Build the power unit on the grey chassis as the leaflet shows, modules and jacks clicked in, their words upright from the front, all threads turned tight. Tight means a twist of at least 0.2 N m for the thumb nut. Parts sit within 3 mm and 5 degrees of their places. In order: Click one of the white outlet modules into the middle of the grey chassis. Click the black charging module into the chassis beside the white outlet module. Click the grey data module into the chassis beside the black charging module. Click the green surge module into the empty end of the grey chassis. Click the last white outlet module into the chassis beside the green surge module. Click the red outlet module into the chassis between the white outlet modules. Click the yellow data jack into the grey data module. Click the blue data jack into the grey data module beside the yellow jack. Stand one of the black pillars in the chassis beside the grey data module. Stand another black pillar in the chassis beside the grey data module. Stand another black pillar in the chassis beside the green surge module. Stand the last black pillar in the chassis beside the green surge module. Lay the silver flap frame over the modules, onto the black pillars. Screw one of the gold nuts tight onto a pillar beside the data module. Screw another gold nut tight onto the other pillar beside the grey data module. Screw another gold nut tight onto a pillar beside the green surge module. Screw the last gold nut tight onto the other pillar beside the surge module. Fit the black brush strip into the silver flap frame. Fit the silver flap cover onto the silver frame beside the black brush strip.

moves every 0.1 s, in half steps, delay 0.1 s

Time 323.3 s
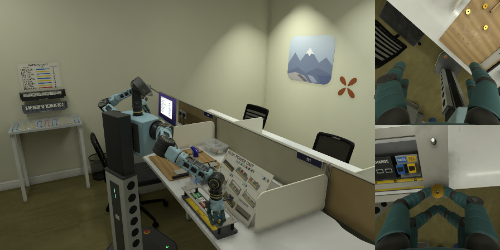C516 R531704542500600499534500406017t518484630i519517631m481505626r481495626e470618576 L406631784500600501591500459112t519566631i519434631m481434631r481566631e339611780

hold
hold
hold
hold
R501498502502514499500
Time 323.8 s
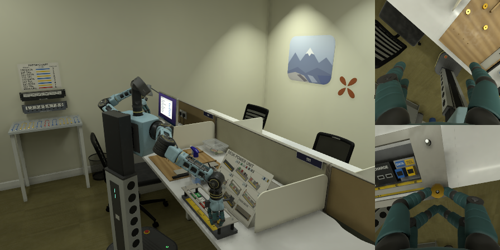C516 R531704542499600499527500404017t518484630i519517631m481505626r481495626e470618576 L406631784500600501591500459112t519566631i519434631m481434631r481566631e339611780

R500498504502526499500
R500498504500528500500
hold
R501498502
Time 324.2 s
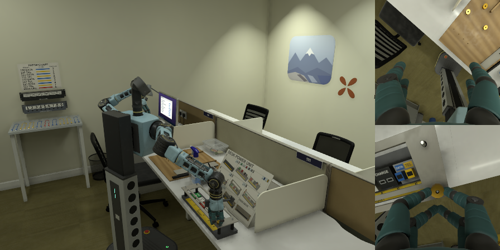C516 R531704543499600500517500401017t518484630i519517631m481505626r481495626e470618576 L406631784500600501591500459112t519566631i519434631m481434631r481566631e339611780

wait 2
Ri499459471
hold
R501498502499510498500
R501498504499518498500
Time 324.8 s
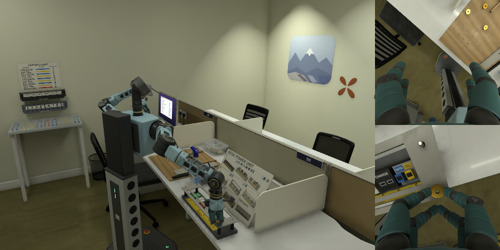C516 R531704543499600500514500401017t518484630i519517631m481505626r481495626e470617576 L406631784500600501591500459112t519566631i519434631m481434631r481566631e339611780

hold
R501498502500512500500
hold
hold
